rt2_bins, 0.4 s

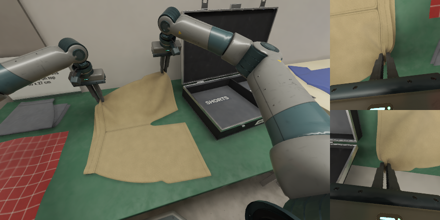R 781 -179 204, 39 0 -92, 0 100 0, 9. L 719 177 114, 17 0 -98, 0 100 0, 10. Base. Head -14 43. Camera 137 -21 523, 71 -18 -69, -25 -97 0

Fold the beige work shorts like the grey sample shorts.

0 92 128 153 129 121 128 245 112 128 143 128 120 128 244 128 128 128 128 128
